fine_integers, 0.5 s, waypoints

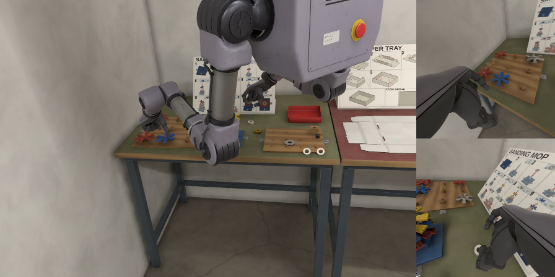R 563 -236 868, -8 40 -91, 99 10 -4, 21, tips 15 22 109, 23 71 110, 5 44 74, -11 40 66, -27 37 59. L 519 233 922, 3 -33 -94, -99 -16 2, 36, tips 15 -11 124, 24 -82 125, 5 -43 74, -11 -40 66, -27 -38 59. Base. Camera -588 647 1494, 77 -43 -47, -53 -84 -10
56266,-23617,86774,-18810,-20517,-3496,2090,1524,2158,10863,2311,7135,11005,500,4361,7421,-1131,4013,6617,-2698,3729,5918,51949,23311,92188,22077,-18634,3504,3627,1520,-1120,12422,2366,-8184,12543,500,-4309,7400,-1132,-4019,6592,-2708,-3779,5931,0,0,0

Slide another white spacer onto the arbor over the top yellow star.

56476,-23067,77697,-18714,-20606,-3459,2114,1516,2153,10863,2249,7089,11025,500,4379,7361,-1146,4011,6627,-2733,3766,5890,51942,23265,92177,22074,-18632,3506,3619,1508,-1161,12450,2388,-8112,12517,500,-4310,7411,-1150,-4012,6528,-2710,-3778,5939,14,27,2
